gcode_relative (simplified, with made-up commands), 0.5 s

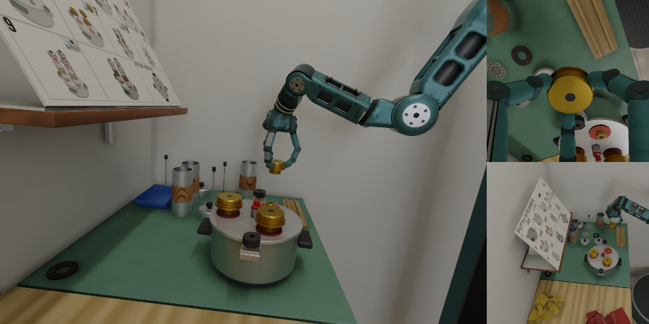R 496 -162 182, 1 0 -100, -47 88 -1, 48, tips 0 -29 152, 29 17 152, -29 17 152. Base. Camera 576 568 341, 2 -97 -22, -100 -4 7

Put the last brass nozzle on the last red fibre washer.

G91 G1 X13.3 Y98.4 Z11.7 A0.2 B0.2 C19.0 S33.2
M100 (index) 0.0 1.0 0.1
M100 (middle) 0.0 1.0 0.0
